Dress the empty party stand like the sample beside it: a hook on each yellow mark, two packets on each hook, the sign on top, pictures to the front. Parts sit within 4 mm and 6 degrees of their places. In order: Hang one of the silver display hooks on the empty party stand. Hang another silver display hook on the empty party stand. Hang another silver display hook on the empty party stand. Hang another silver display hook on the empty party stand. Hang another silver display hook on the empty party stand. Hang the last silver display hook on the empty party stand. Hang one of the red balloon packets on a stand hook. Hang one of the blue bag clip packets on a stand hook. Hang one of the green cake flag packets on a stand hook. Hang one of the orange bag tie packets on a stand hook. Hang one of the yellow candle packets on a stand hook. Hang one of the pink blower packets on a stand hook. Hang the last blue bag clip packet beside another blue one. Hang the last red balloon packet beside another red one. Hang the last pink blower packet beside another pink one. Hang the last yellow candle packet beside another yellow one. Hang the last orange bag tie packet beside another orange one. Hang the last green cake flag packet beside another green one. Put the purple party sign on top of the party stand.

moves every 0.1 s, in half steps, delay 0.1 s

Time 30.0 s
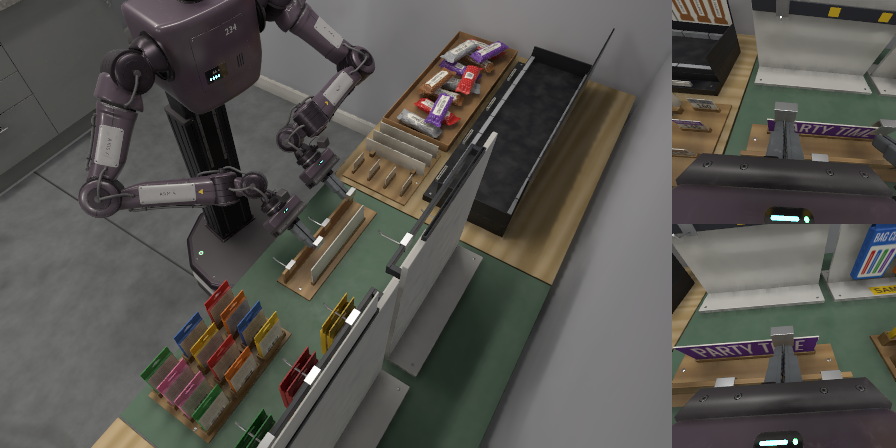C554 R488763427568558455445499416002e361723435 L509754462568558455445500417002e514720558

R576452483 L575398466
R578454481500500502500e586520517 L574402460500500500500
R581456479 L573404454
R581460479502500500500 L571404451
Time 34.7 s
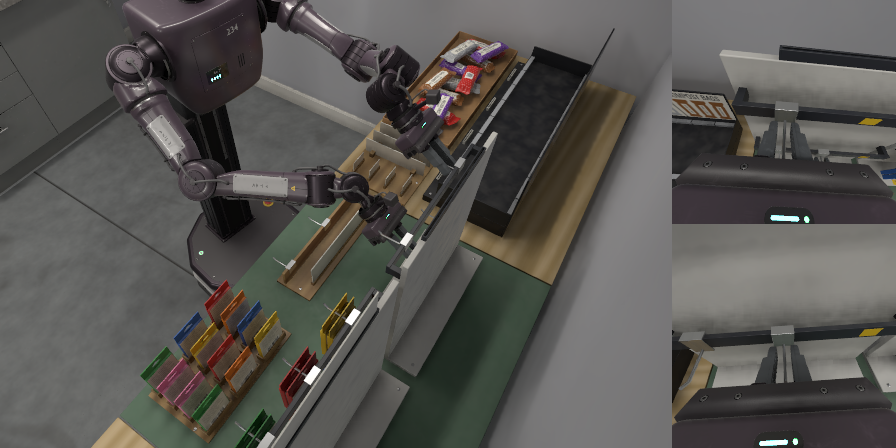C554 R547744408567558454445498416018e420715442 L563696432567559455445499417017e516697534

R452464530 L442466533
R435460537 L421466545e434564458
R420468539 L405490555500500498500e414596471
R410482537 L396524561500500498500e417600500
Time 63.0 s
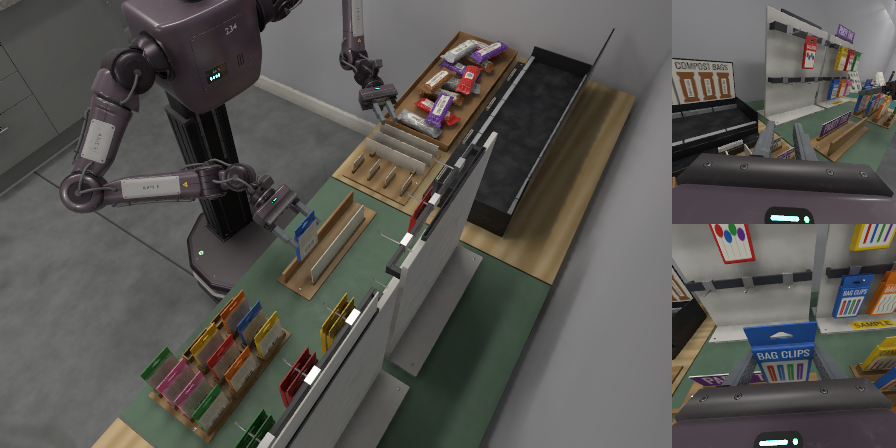C554 R487743422576542450445500416076e353716433 L539743523528506404404500472025e510673623

R621500527
R621502527
R619506531
R618510534
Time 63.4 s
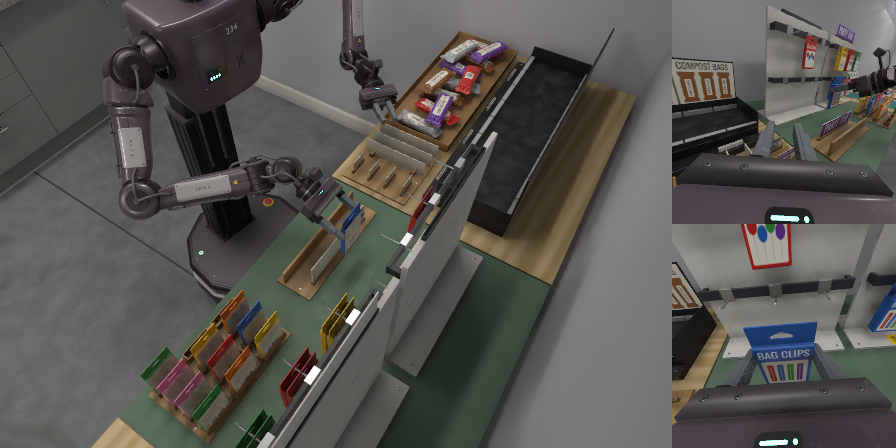C554 R515744428576542450445500416076e381726436 L540743523528505404404500472025e510672623

R615512538
R611510539
R595510537
R574510531e578488552
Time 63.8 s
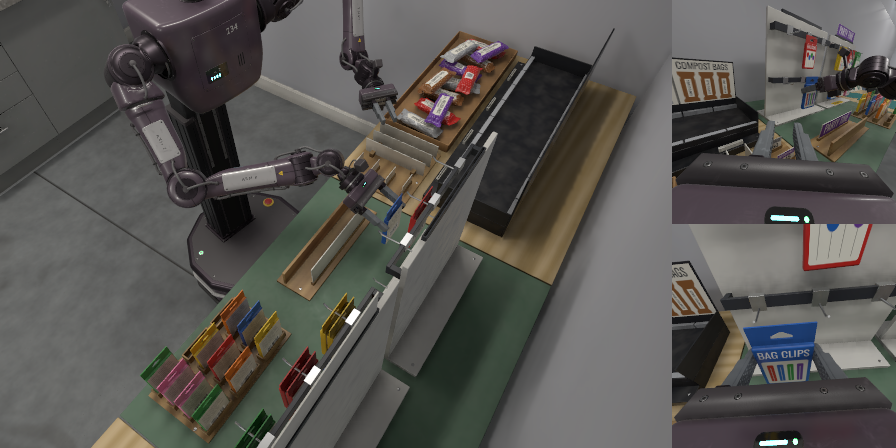C554 R541746437576542450445499416076e408726444 L540743523528505404404500472025e510672623

R549508521
R527506509
R508506501
R498502500
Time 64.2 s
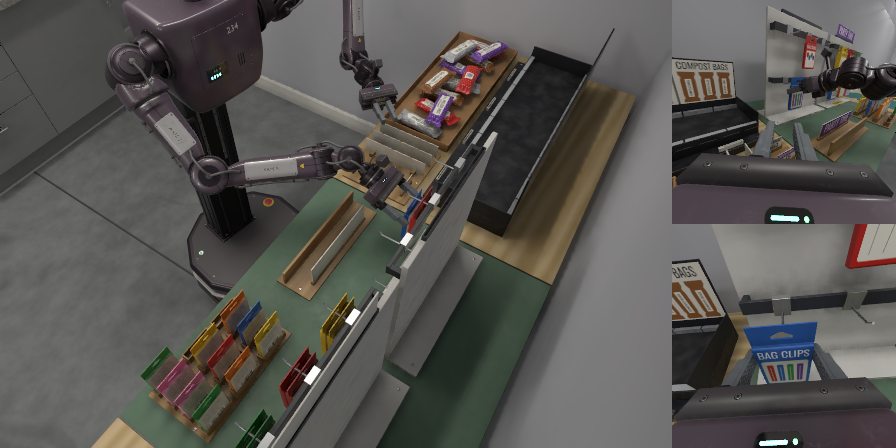C554 R552748441576542450445500416076e421723453 L539743523528505404404500472025e510672623

hold
hold
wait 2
R496498497
R494498497
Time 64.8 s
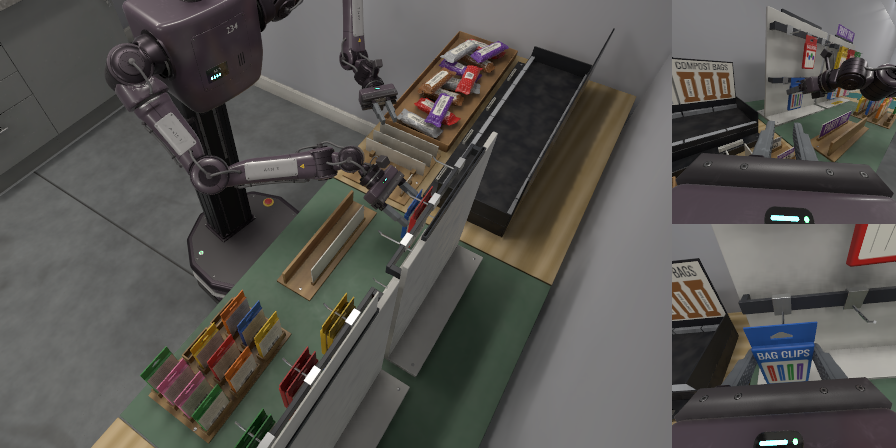C554 R552748441576542450445500416076e421723453 L539743523528505404404500472025e510672623

hold
hold
hold
R507502495
R516506489
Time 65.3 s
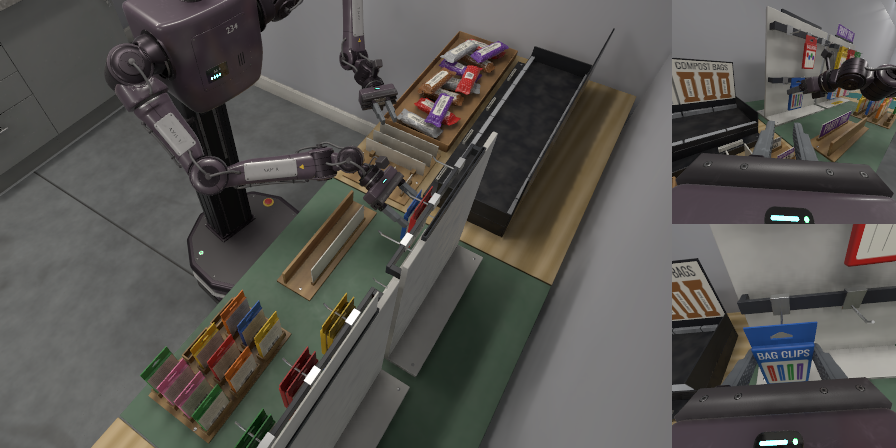C554 R551748440576542450445500416076e420723453 L539743523528505404404500472025e510672623

R517510487
R515512486
R514514488
R516514489
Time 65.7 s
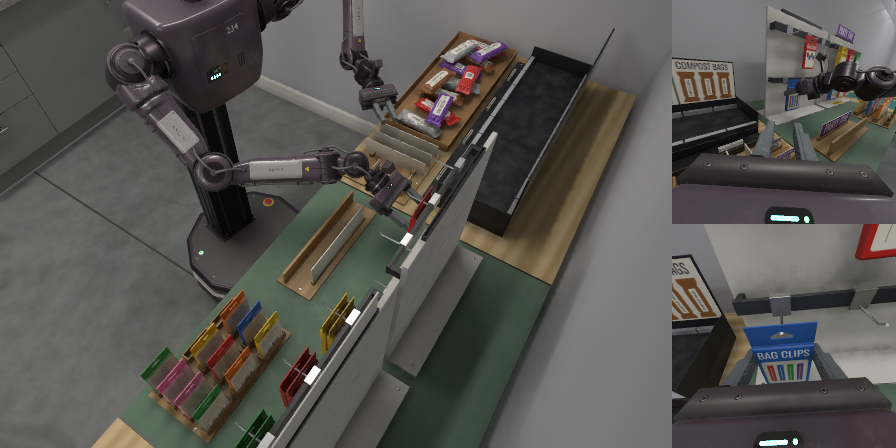C554 R556751438576542450445500416076e424722455 L540743523528505404404500472025e510672623

R523508484
R528502478
R526500480
R517500487
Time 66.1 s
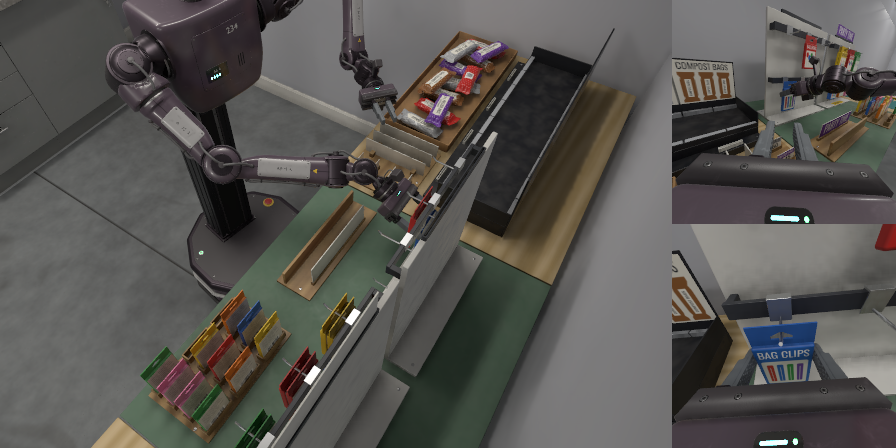C554 R560754434576542450445500416076e430718458 L539743523528505404404500472025e510672623

R505498495
hold
R496496499
hold
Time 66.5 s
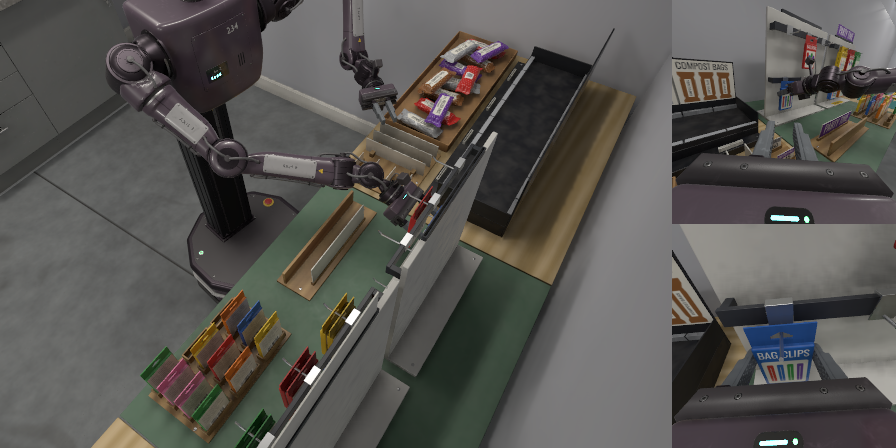C554 R564754432576542450445500416076e433716460 L539743523528505404404500472025e510672623

hold
R496496501
R494496501500500500514
R494498501
hold
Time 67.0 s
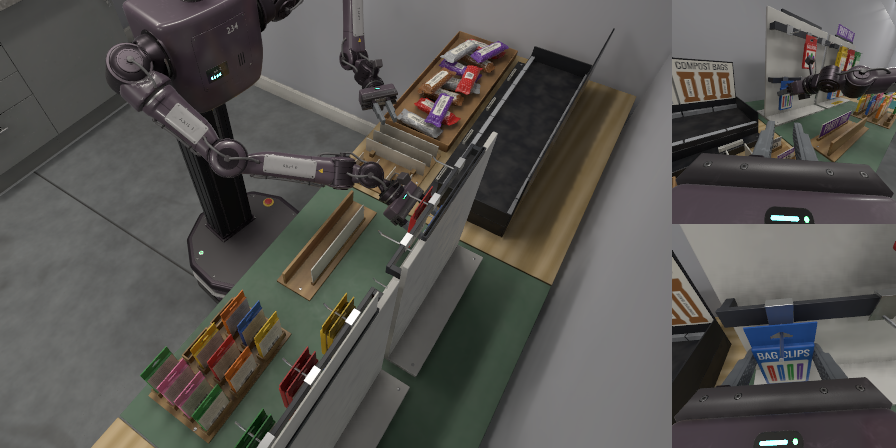C554 R564754432576542450445500416076e433716460 L539743523528505404404500472025e510672623

hold
hold
hold
R494496501
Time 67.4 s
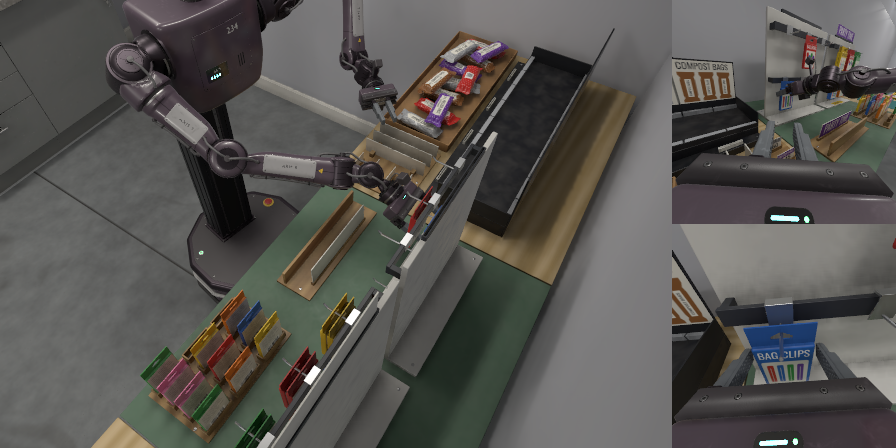C554 R564754432576542450445500416090e433716460 L539743523528505404404500472025e510672623

R482490509
R467484515
R448480509
R429480498
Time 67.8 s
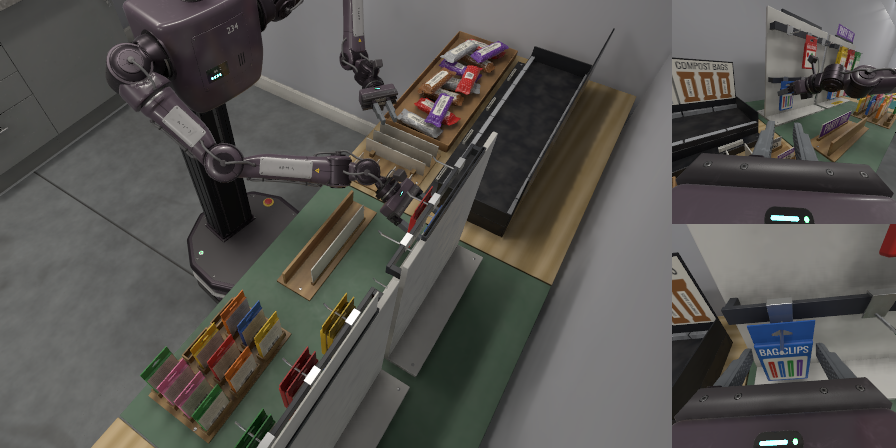C554 R561752434576542450445500416090e429718457 L540743523528505404404500472025e510672623

R404482477502500502500e417536451
R385484462503500505500
R378486455505500507500
R376488452507500509500
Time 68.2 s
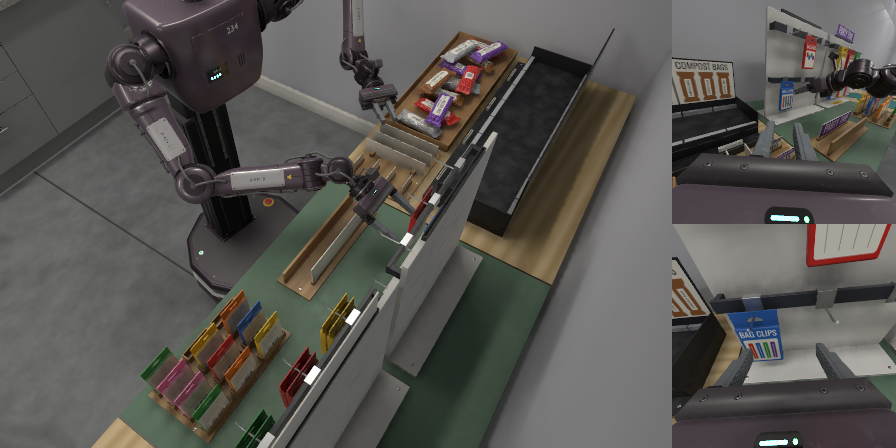C554 R541749430575544451445500416090e409726446 L539743523528505404404500472025e510672623

R376490452506502511500e396522482
R378490453508502512500
R378492453508500512500
R374492452508500512500
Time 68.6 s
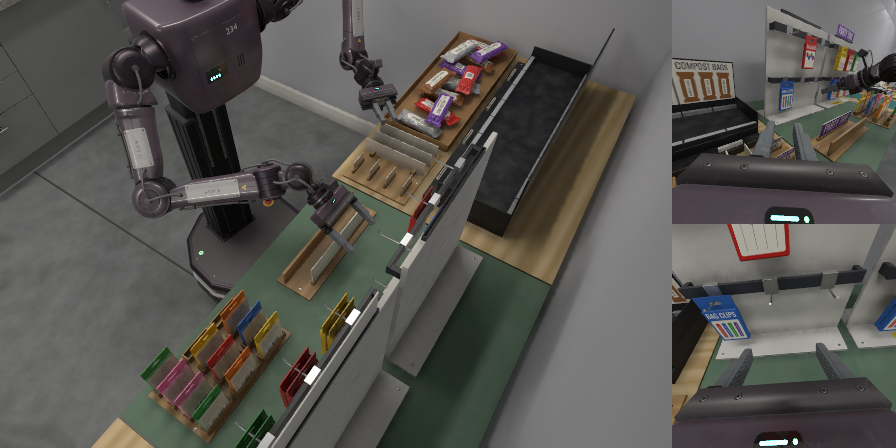C554 R514746420571553453445500417090e385731441 L539743523528505404404500472025e510672623

R374494452506500511500e417514524
R374496452506500511500e422510527
R374498452e421496521
R374498452503500505500e412482513
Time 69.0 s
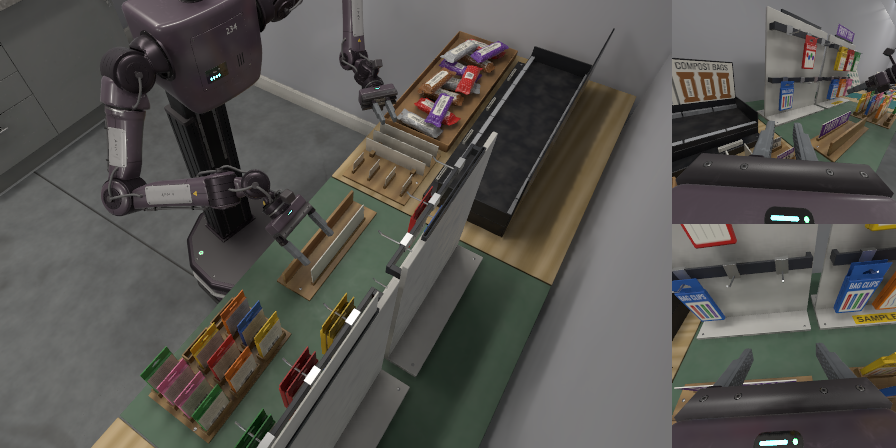C554 R490745411568559456445500416090e365733445 L539743523528505404404500472025e510672623

R374500452e405468512
R375502450500502500500e395458519
R377506448498502498500e397456535
R381508449497500493500e408462551
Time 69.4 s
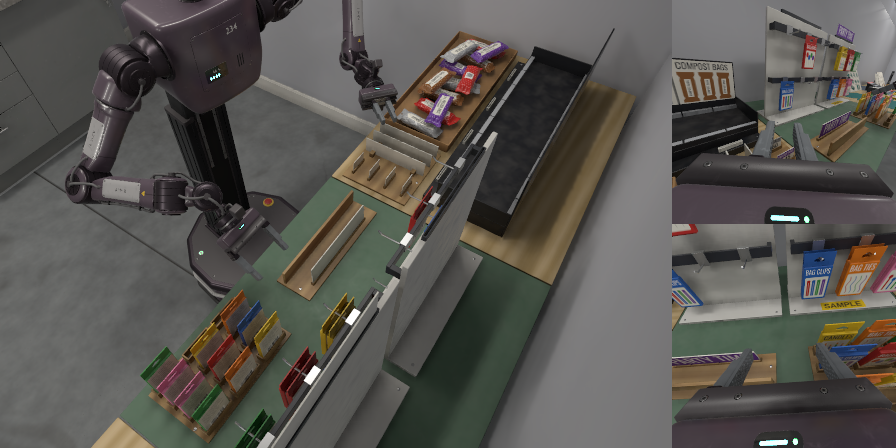C554 R460745399566562457445500416090e342726449 L539743523528505404404500472025e510673623

R384510445495500491500e426476566
R387516440493500491500e447490570
R391522435491502490500
R396528429492502488500
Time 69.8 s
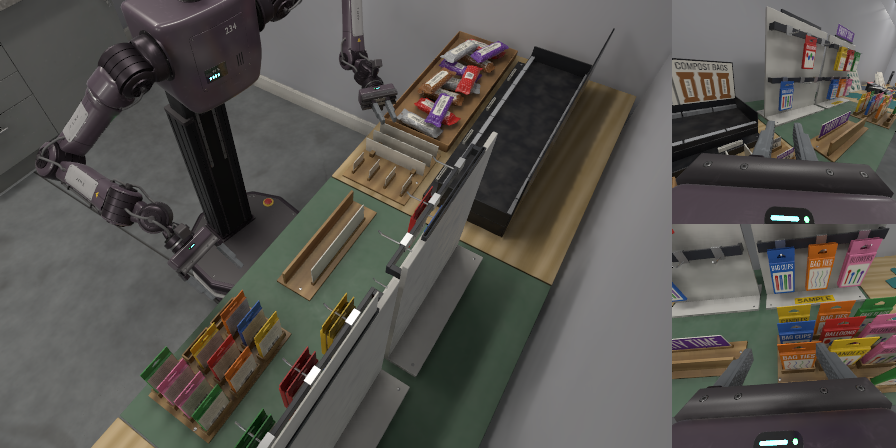C554 R434747387570556455446500416090e325720463 L539743523528505404404500472025e510673623

R402532422492500488500
R407534417492500488500
R413536414493502491500
R421536415495502493500
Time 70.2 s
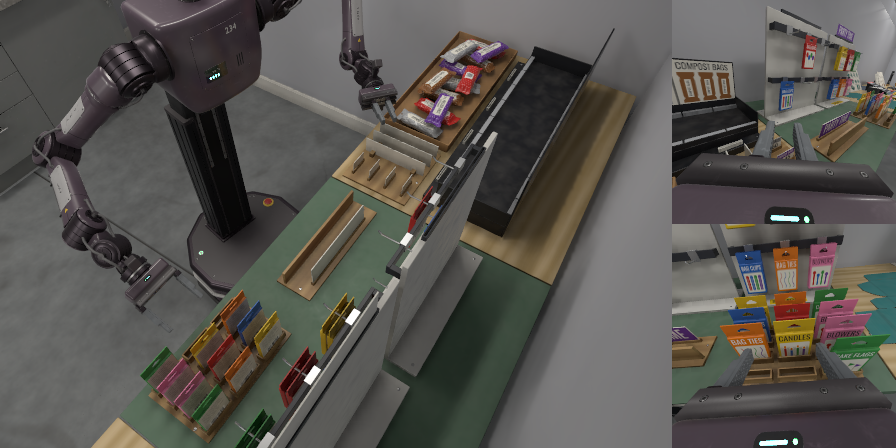C554 R414753372574548452446500416090e322719468 L539743523528505404404500472025e510673623

R434530424497500495500e514492454
R446526434498500498500
R467518454
R482510473
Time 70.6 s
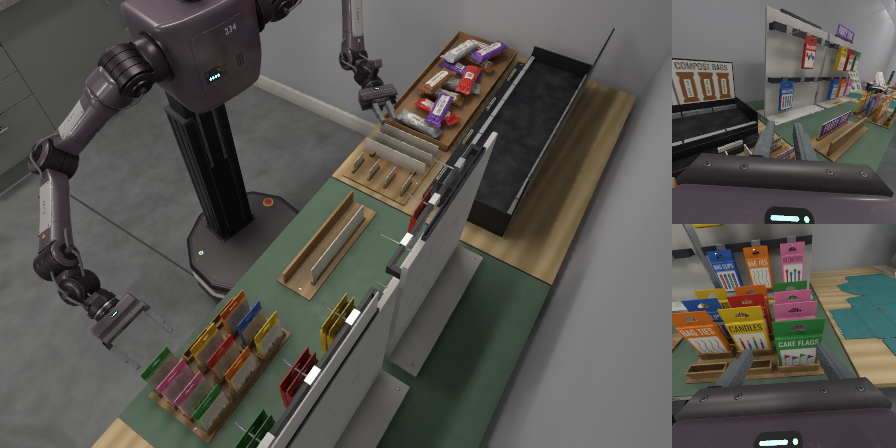C554 R398761354576542451446500416090e325717459 L539743523528506404404500472025e510673623

R492504488
hold
hold
hold
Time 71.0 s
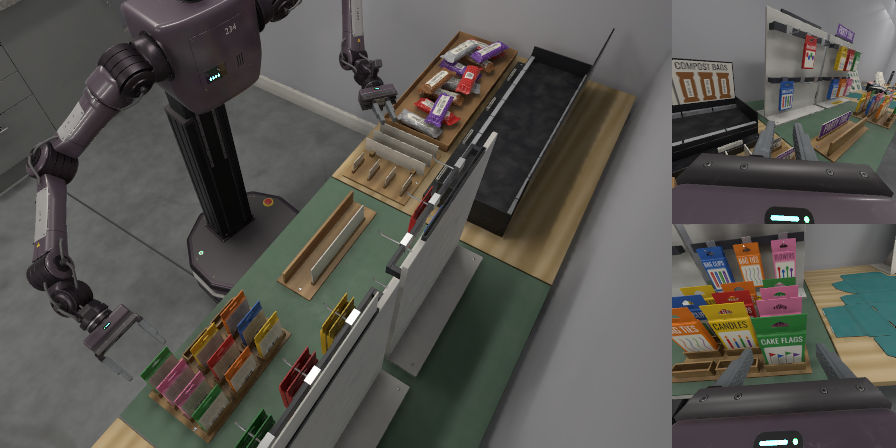C554 R395763348576542451445500416090e326716455 L539743523528506404404500472025e510673623

hold
R502498502
R503498505
hold
hold
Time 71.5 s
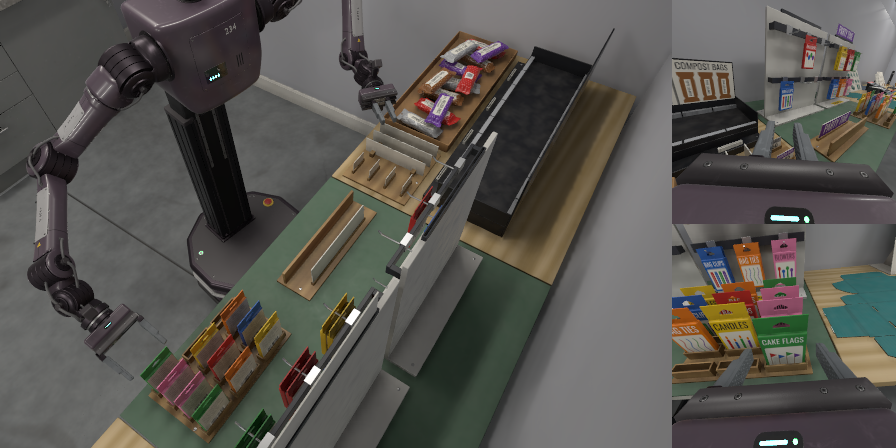C554 R395763349576542450445500416090e326716455 L539743523528506404404500472025e510673623

hold
R514508492
R529514483
R534514479
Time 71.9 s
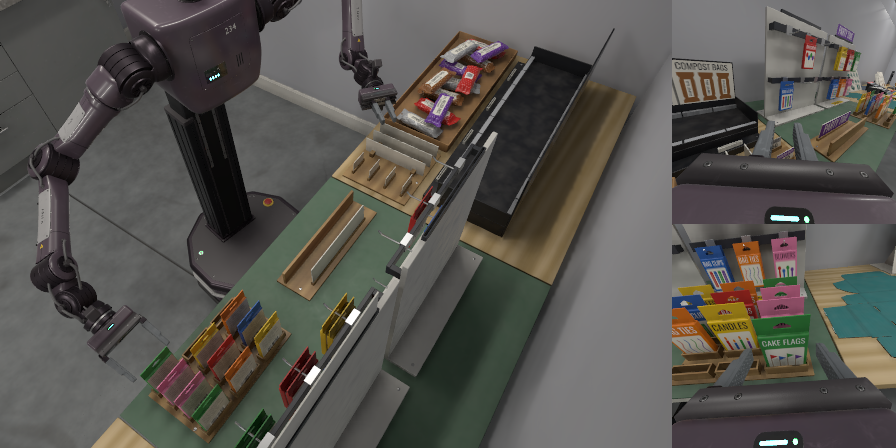C554 R398765347576542450445500416090e327716454 L539743523528505404404500472025e510673623

R527514484
R516508491
R509502495500500500484
hold
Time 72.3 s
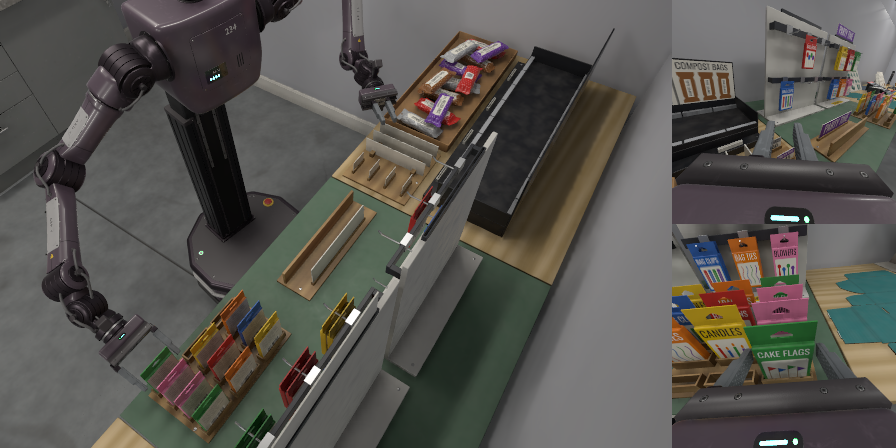C554 R403767344576542450445500416090e331717450 L539743523528506404404500472025e510673623

hold
hold
hold
hold
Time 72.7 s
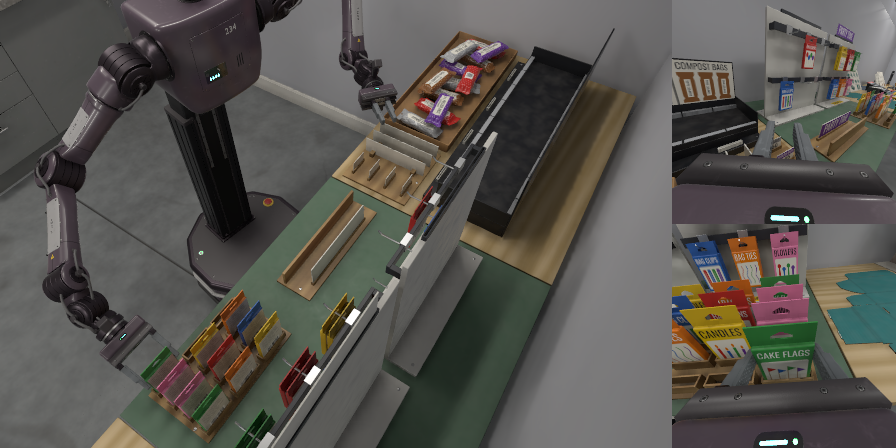C554 R403767344576543451445500416077e332717449 L539743523528506404404500472025e510673623

hold
R500490502
R500480502
R500464502
R501450506e491494507
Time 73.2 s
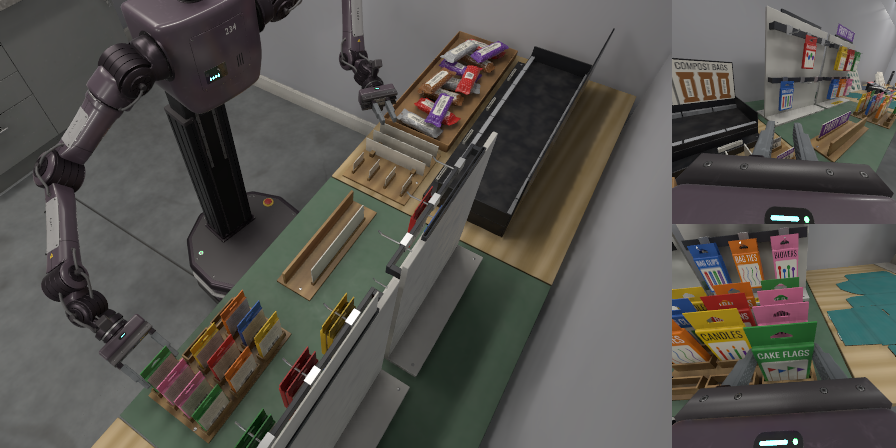C554 R403765344576543451445500416076e331717449 L539743523528506404404500472025e510673623

R516434525
R537422547
R552410562
R563406568
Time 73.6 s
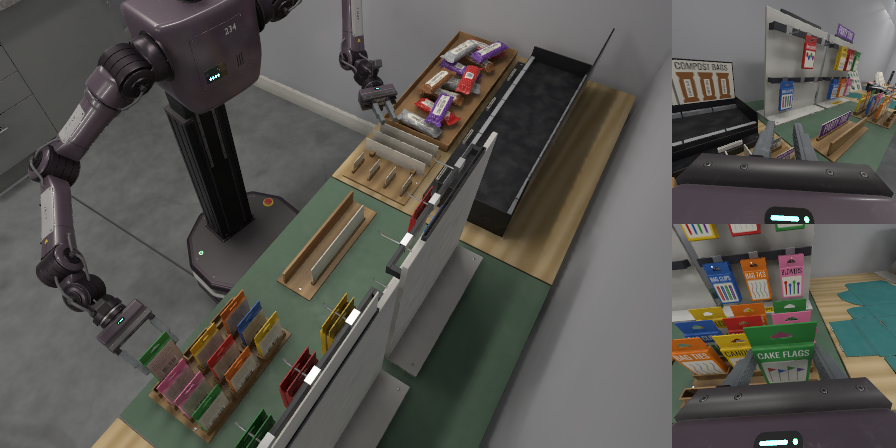C554 R406754347576543451445500416076e327716453 L539743523528506404404500472025e510673623

R574410567
R582416565e509508495
R592424556
R601432550
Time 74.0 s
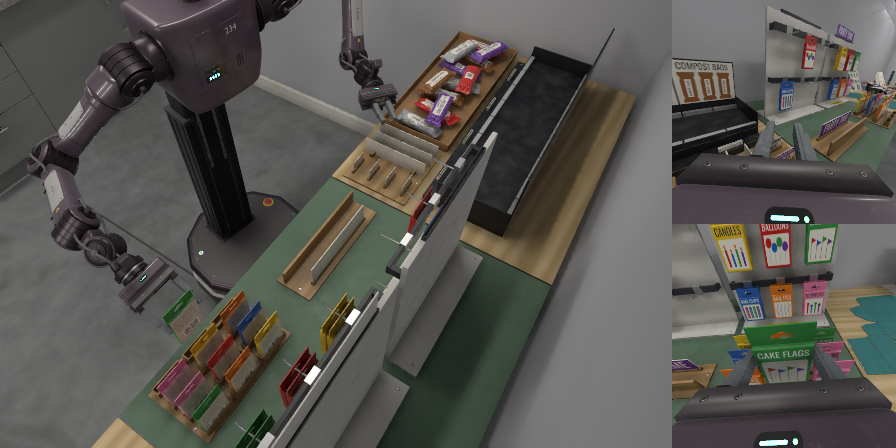C554 R421734361575543450445500417076e326717456 L539743523528505404404500472025e510673623

R610440543
R613448540
R612456535e559484431
R610462531e580502439
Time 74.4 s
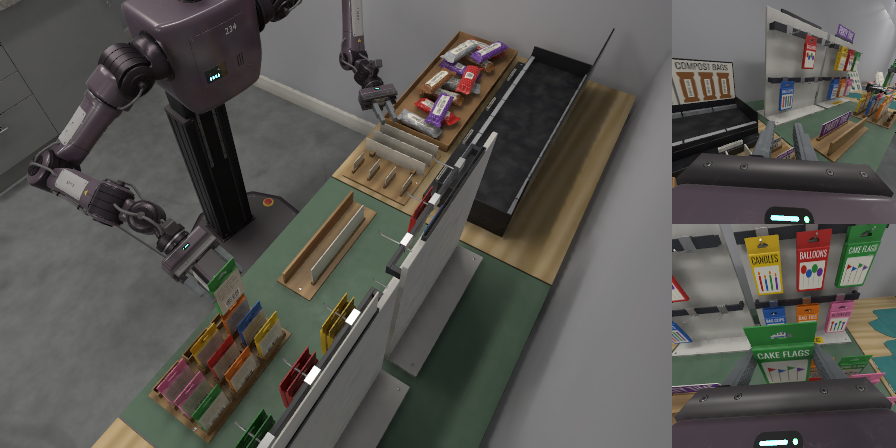C554 R448719373576543450445500416076e333712443 L539743523528505404404500472025e510673623

R615464530e601518446
R621466531e619526456
R624466535e629526467
R624464535e632516478
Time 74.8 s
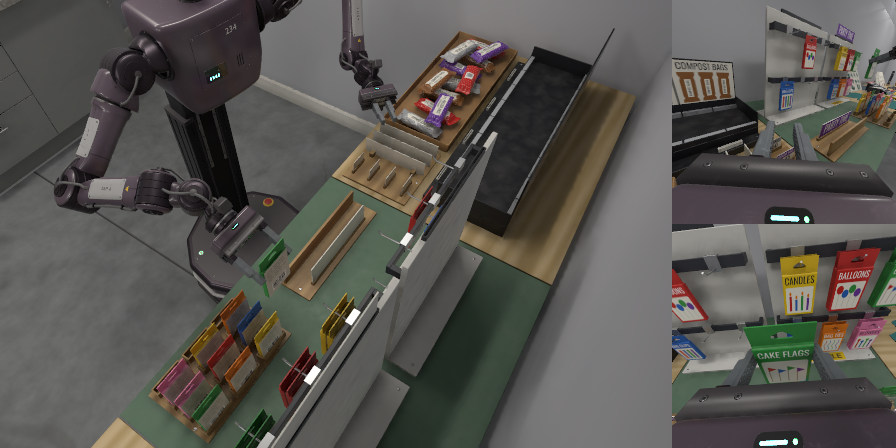C554 R474711379575543450445500417076e354715431 L539743523528506404404500472025e510673623

R623466537e628506486
R622468535e623494493
R608472531e608488500
R591478524
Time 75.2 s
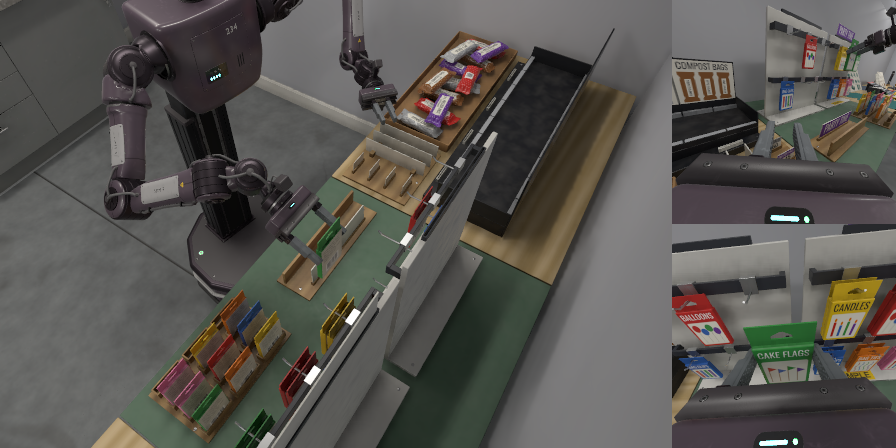C554 R499705386576543450445500416076e383716428 L539743523528505404404500472025e510672623

R564486515
R537494506
R514498500
hold
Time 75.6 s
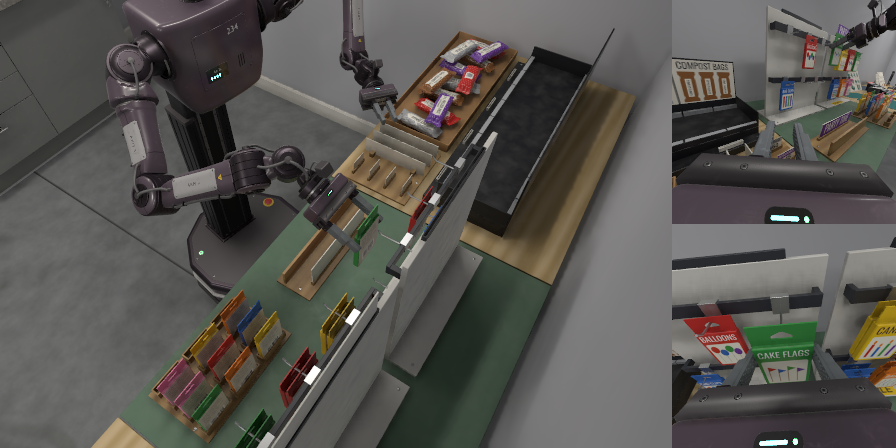C554 R518701391575543450445500416076e397712428 L540743523528505404404500472025e510672623

hold
R496500499
hold
R505504495
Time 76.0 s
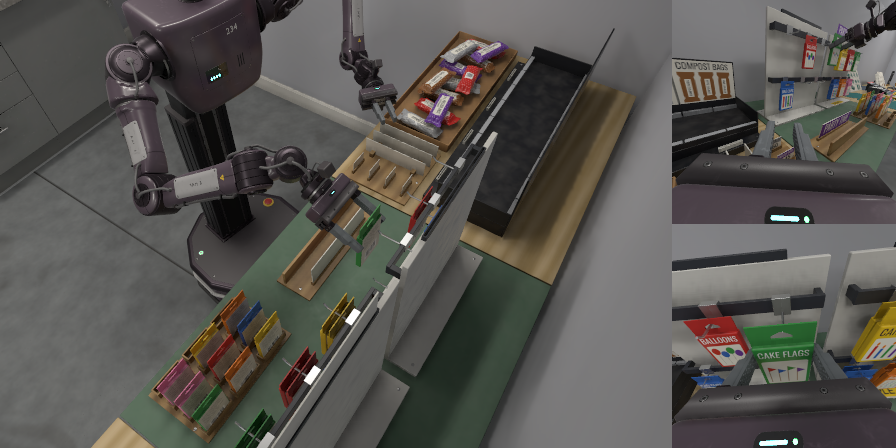C554 R519701391576543451445500416076e397712428 L539743523528505404404500472025e510672623

R512508488
R515512486
R514514488
R514512488
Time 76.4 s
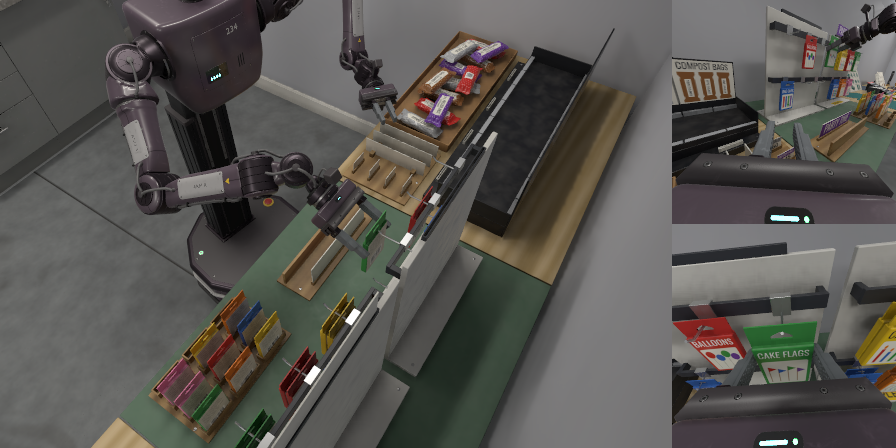C554 R522703388576543451445500416076e399711428 L539743523528505404404500472025e510672623

R516514489
R521510485
R528504480
R526500480
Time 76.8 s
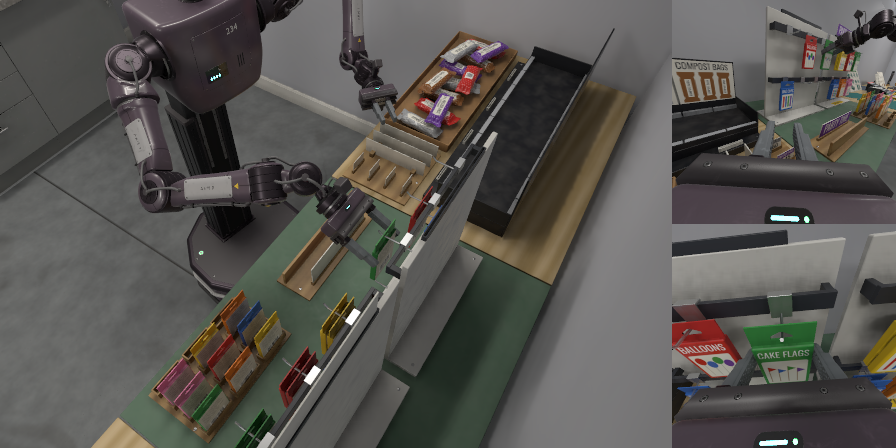C554 R527706385576543451445500416076e402710428 L539743523528505404404500472025e510672623

R519502485
R508500491
hold
hold
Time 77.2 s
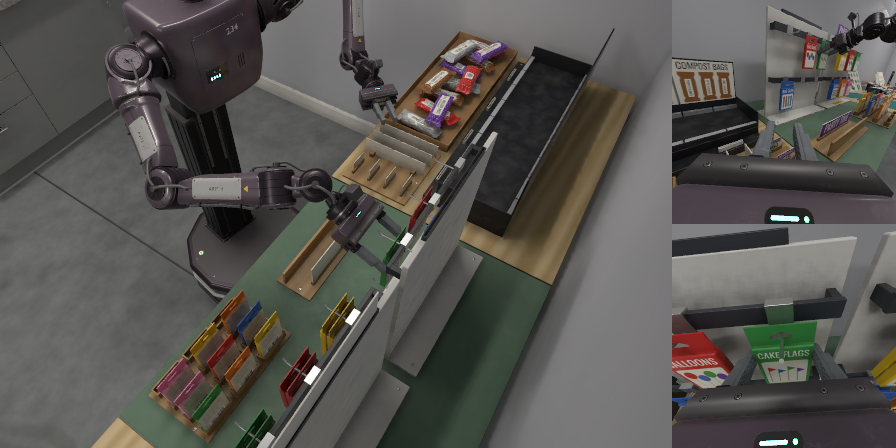C554 R532707382576543451445500416076e406707428 L540743523528505404404500472025e510672623

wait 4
R496498499
hold
R494498499
hold
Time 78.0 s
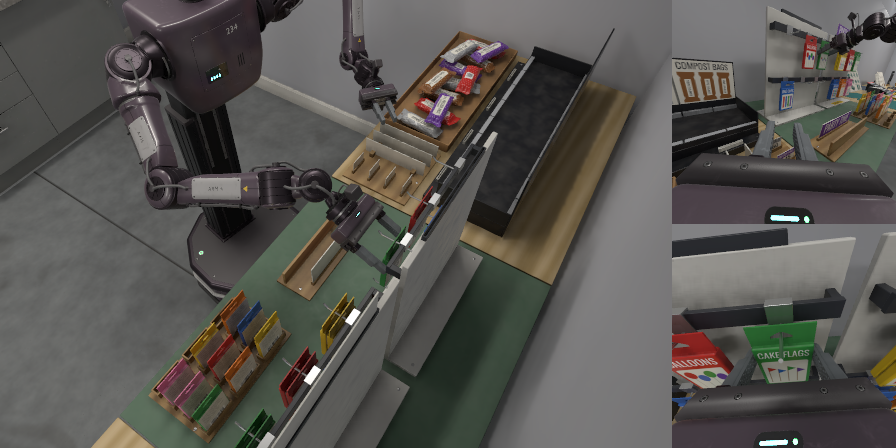C554 R532707382576543451445500416076e406707428 L539743523528505404404500472025e510672623

hold
hold
R496498501500500500514
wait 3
R496498501
hold
hold
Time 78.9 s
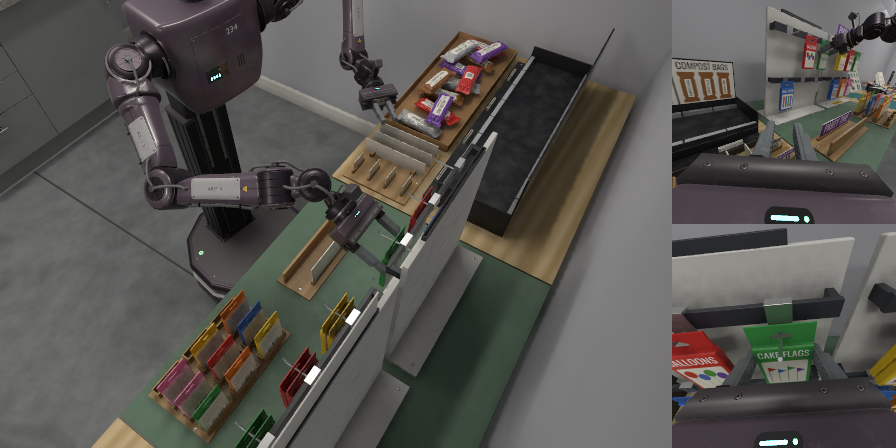C554 R531707382576543451445500416080e406707428 L539743523528505404404500472025e510672623

hold
R494498501
R483492507
R469486515
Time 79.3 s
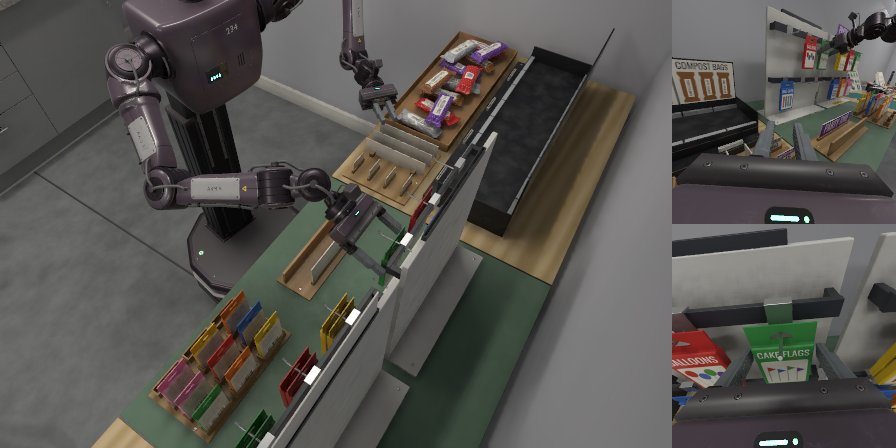C554 R531707383576543451445500416090e405707428 L539743523528505404404500472025e510672623

R450492518e469522501
R434504515
R412524507503500505500
R392542502505500509500
